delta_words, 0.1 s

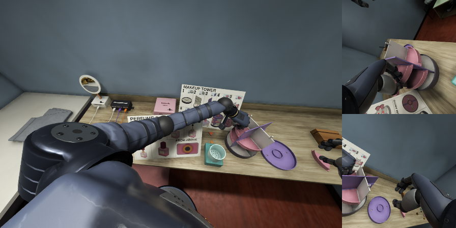R 540 397 142, 20 91 36, 43 -42 80, 22, tips 15 28 125, 23 65 125, 6 65 126, -10 40 66, -21 39 60. L 392 574 365, 25 93 25, -89 12 45, 0, tips 15 -39 124, 23 -53 125, 7 -52 125, -10 -43 56, -22 -41 51. Base. Head 34 51. Camera 759, 0 78 62, 100 0 0

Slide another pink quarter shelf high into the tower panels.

R right 0 open 1t500500500m500500500r500500500l500500499 L right 0t500502500i501498500m500498500r500500500l501501501 B500500500
